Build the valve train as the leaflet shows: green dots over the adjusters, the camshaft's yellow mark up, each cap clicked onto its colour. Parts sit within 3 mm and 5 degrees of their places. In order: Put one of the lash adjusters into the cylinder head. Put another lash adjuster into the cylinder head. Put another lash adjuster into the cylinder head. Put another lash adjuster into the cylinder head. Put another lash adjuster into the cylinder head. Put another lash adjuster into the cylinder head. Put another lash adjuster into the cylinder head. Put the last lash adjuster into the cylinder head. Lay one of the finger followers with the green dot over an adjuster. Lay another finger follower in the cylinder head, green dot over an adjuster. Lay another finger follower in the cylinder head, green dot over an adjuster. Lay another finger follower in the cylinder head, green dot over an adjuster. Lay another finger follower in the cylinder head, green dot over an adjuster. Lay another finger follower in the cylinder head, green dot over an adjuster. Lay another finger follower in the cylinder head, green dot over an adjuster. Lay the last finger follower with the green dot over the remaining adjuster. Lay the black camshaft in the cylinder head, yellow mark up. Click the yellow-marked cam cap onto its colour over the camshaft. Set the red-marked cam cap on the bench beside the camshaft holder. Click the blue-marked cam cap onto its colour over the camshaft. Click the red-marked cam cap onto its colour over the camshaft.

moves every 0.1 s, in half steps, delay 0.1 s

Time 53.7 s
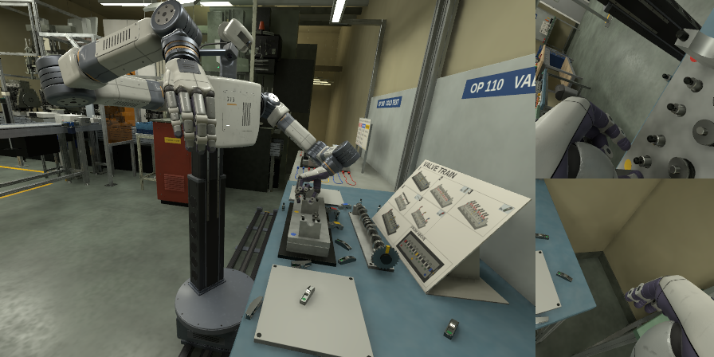C516 R471513363500600500546500411096t515488623i521606624m504606625r487607622l472604602e383491406 L540574461483595474591505459013t515473624i515433625m506456574r490460565l479460559e568543539

L455470573520480491500e524486556
L444490591523474489500
L440514596528472488500
L445532588527472491500
L460550566524476493500
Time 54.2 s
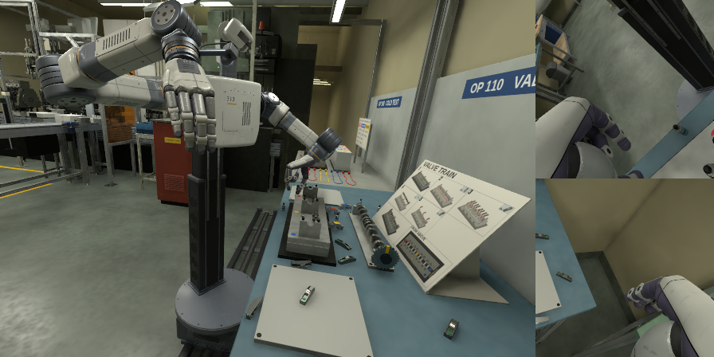C516 R471513363500600500546500411096t515488623i521606624m504606625r487607622l472604602e383491406 L529571480496599488597501477013t515473624i515433625m506456574r490460566l479460559e571543554

L472560542519482496500
L486554520512488497500
L493540509
L501524502502498499500
L500514500
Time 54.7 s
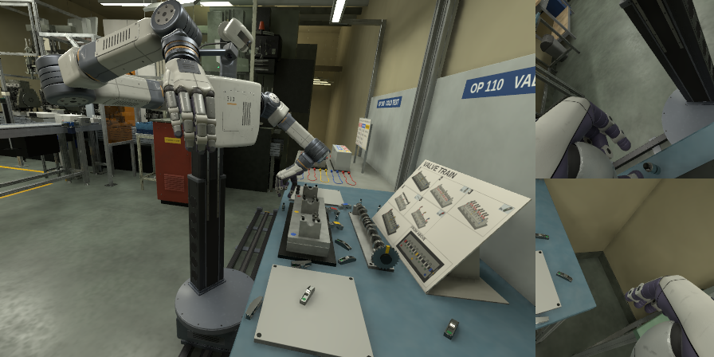C516 R471513363500600500546500411096t515488623i521606624m504606625r487607622l472604602e383491406 L524582488500600500599500489013t515473624i515433625m506456574r490460566l479460559e568547559

hold
hold
hold
L500514500
L500528500498500501500
L498538501
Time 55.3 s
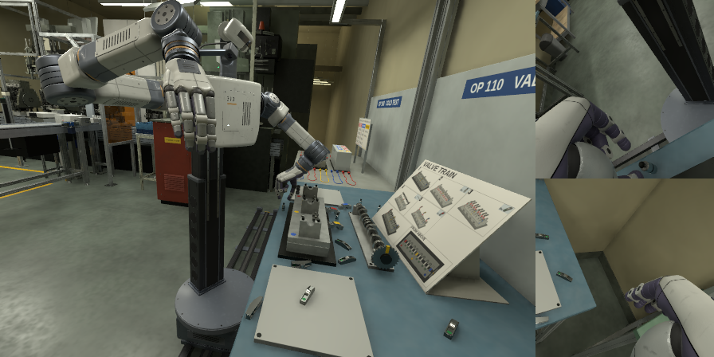C516 R471513363500600500546500411096t515488623i521606624m504606625r487607622l472604602e383491406 L524585488500600500599500489013t515473624i515433625m506456574r490460566l479460559e568548559

L500534500
L500528500
L500520500
L500514500
hold
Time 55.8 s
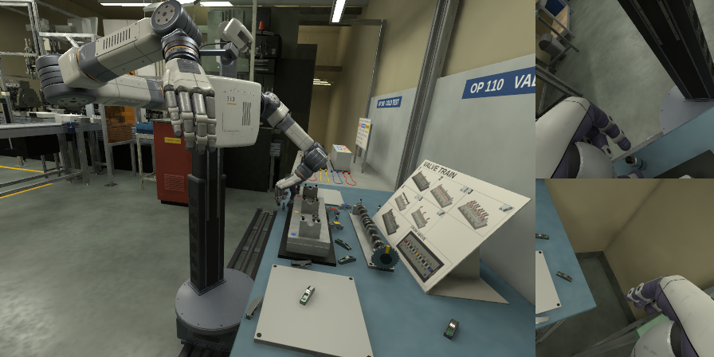C516 R471513363500600500546500411096t515488623i521606624m504606625r487607622l472604602e383491406 L524592488499600499599501489013t515473624i515433625m506456574r490460566l479460559e566549560

hold
hold
Lt500496500i500505500
hold
Lt500496500i500505500
Lt500496500i501505500
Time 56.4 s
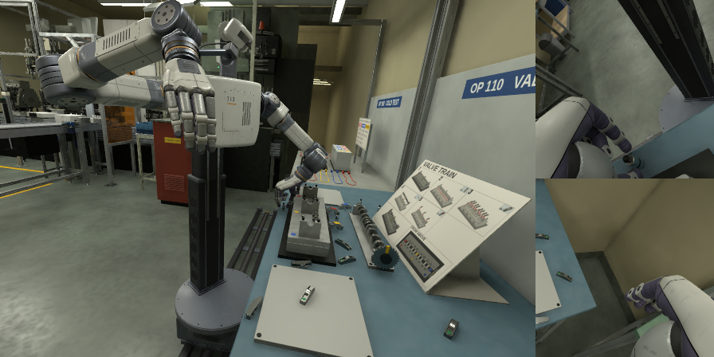C516 R471513363500600500546500411096t515488623i521606624m504606625r487607622l472604602e383491406 L524592488499600499599501489008t515470624i515437625m506456574r490460566l479460559e566549560

Li501505500
Lt500496500i501505500
Lt500496500i500505500
Lt500498499i500503499
Lt501494498i501507497m500500499r500500498l500500499
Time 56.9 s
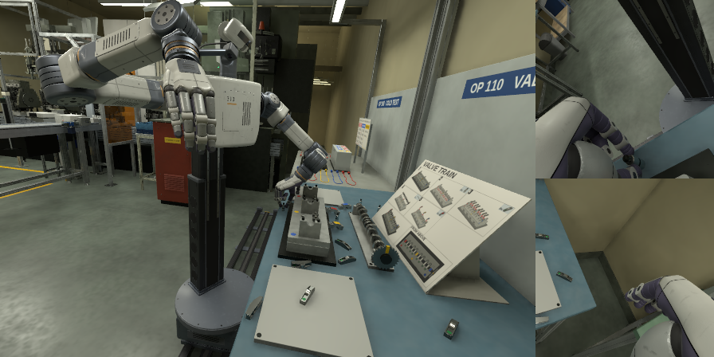C516 R471513363500600500546500411096t515488623i521606624m504606625r487607622l472604602e383491406 L524592488499600499599501489002t515466625i516442626m506456574r490460566l479460559e566549560

Lt501490497i502510496m500500497r500500497l500500497
Lt501489496i502510496
L500492500t501488496m500500497r500500497l501500498
L500482500i501510497m500500497r500500497l501499498
L500464500500498500500i501511496m500500497l501499498
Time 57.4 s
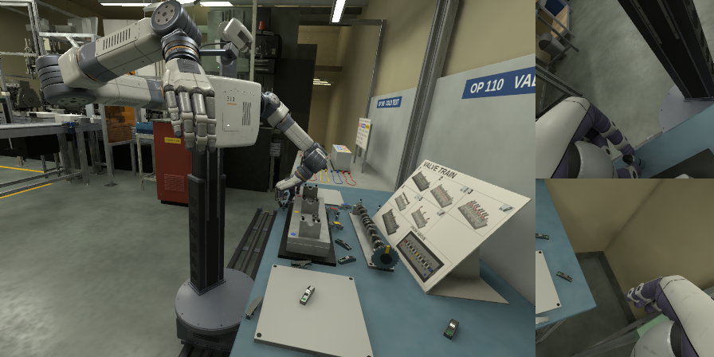C516 R471513363500600500546500411096t515488623i521606624m504606625r487607622l472604602e383491406 L524592488499600499599501489001t516465624i517443625m506456570r490460562l479460556e567549560

L501446497500496500500t500490497m500500497r500500497l500500498
L504424491500494500500t501490497m500500497l500500498
L506406483501494502500m500500497r500499497l500500498
L511394463501492502500
L517390441502490499500m500500497r500499498l500499498
